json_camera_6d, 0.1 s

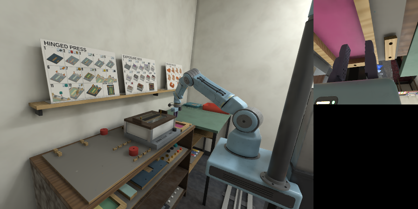R 179 105 1285, -5 97 22, 57 -15 81, 29. Base. Camera 1254, 6 -98 -21
{"arm": {"position": [0.179, 0.105, 1.285], "rotation": [-0.817, -0.166, 0.552, 0.574, -0.149, 0.805], "gripper": 0.029}, "base": [0.000, 0.000, 0.000]}

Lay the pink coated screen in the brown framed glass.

{"arm": {"position": [0.184, 0.121, 1.298], "rotation": [-0.817, -0.165, 0.552, 0.574, -0.148, 0.805], "gripper": 0.029}, "base": [0.000, 0.000, 0.000]}
